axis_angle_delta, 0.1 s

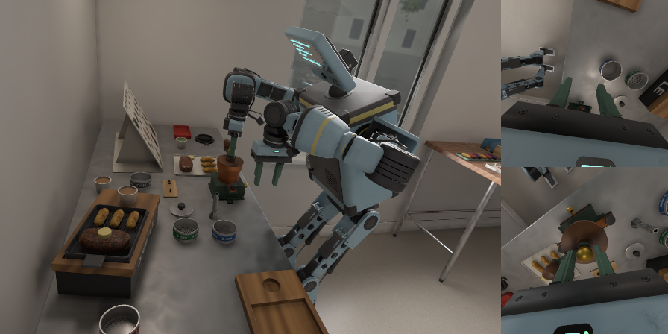R 482 -8 180, 2 0 -100, 37 93 1, 36. L 464 268 203, 1 0 -100, 100 -4 1, 46. Base. Camera 858 1019 637, -37 -83 -43, -93 33 16

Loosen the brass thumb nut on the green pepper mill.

right position: 0.0 0.0 0.0; rotation: 0.00 0.00 -1.00 26.5
left position: 0.0 0.0 0.0
base: 0.0 0.0 0.0
